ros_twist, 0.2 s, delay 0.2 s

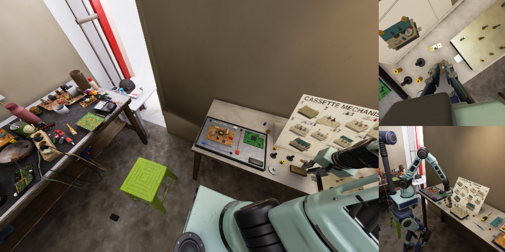R 386 -299 848, 20 -8 -98, -43 -90 -1, 16. Base. Camera -11 162 1462, 56 22 -80, 37 -93 0

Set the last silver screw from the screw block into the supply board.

twist: {linear: {x: 0.000, y: 0.000, z: -0.011}, angular: {x: 0.00, y: 0.00, z: 0.00}}
gripper: {position: 0.016}
cmd_vel: {linear: {x: 0.000, y: 0.000}, angular: {z: 0.00}}
